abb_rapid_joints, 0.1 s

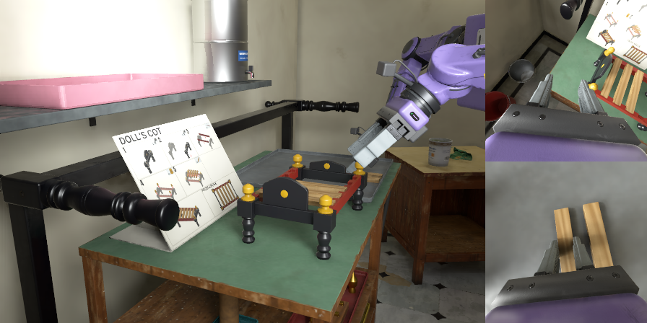R joints 32 92 87 123 -22 57 104, 341 -451 784, 55 -30 -78, -48 -88 0, 29. L joints 92 76 79 127 30 62 42, 542 259 1027, 70 -10 -71, -14 -99 0, 50. Torso joints 810. Base. Camera 793 993 1204, -5 -97 -25, -100 5 -1
T_ROB_R: MoveAbsJ [32.3,92.2,87.2,123.4,-22.3,57.1,103.9], vmax, fine, tool0;
T_ROB_R: g_MoveTo 29.0;
T_ROB_L: MoveAbsJ [92.0,76.1,78.7,127.4,30.5,62.1,42.1], vmax, fine, tool0;
T_ROB_L: g_MoveTo 50.3;
Set_torso [809.6];
Set_base [0.0,0.0,0.0];

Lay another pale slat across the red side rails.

T_ROB_R: MoveAbsJ [33.1,93.8,87.7,125.3,-20.7,57.3,102.3], vmax, fine, tool0;
T_ROB_R: g_MoveTo 0.0;
T_ROB_L: MoveAbsJ [92.0,76.2,78.7,127.4,30.5,62.0,42.1], vmax, fine, tool0;
Set_base [0.0,-0.1,0.0];
